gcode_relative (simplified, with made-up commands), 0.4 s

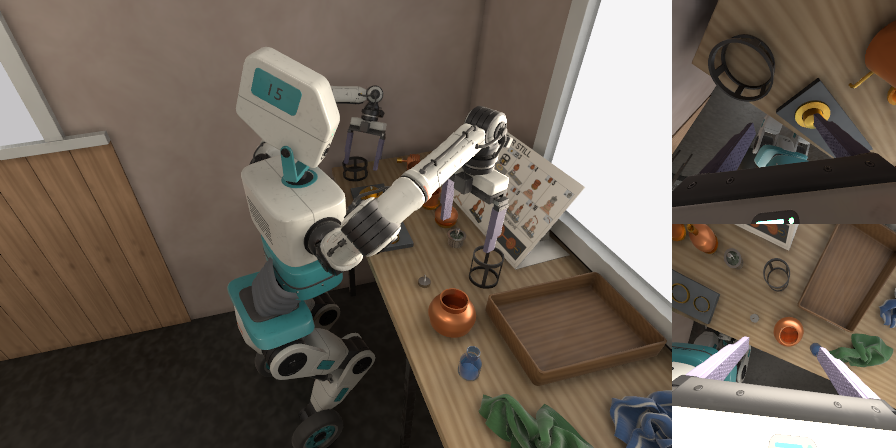R 298 -412 299, 0 0 -100, 0 -100 0, 128. L 429 255 108, -38 -20 -90, 57 -82 -6, 109. Base. Camera -289 -911 914, 35 70 -62, 87 -50 -6

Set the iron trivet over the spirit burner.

T2 G91 G1 X13.4 Y55.3 Z5.4 A14.7 B-17.2 C16.7 S127.4
